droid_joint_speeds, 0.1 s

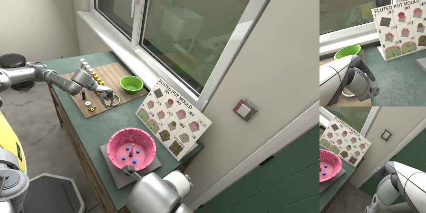R joints 60 125 -52 113 -69 55 -167, 449 -463 333, 0 0 -100, 100 0 0, 104, tips 9 -10 133, 25 112 135, 6 113 135, -11 113 131. L joints 35 52 -43 134 33 -81 88, 574 157 85, 3 -36 -93, -99 -15 3, 8, tips 16 -33 134, 17 -68 135, 7 -47 80, -11 -44 71. Torso joints 652. Base. Camera 237 -513 867, 55 46 -70, 77 -60 22

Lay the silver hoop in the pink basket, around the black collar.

[0.00, 0.00, -0.01, 0.01, -0.01, -0.01, 0.01, 0.00, 0.000, 0.000, 0.000, 0.000, 0.000, 0.000, 0.000, 0.000, 0.000, 0.000, 0.000, 0.000, -0.28, 0.18, 0.12, -0.10, -0.16, 0.04, 0.11, 0.93, 0.000, 0.032, 0.000, 0.000, -0.032, 0.000, 0.000, 0.000, 0.000, 0.000, 0.000, 0.000, 0.004, 0.000, 0.000, 0.00]
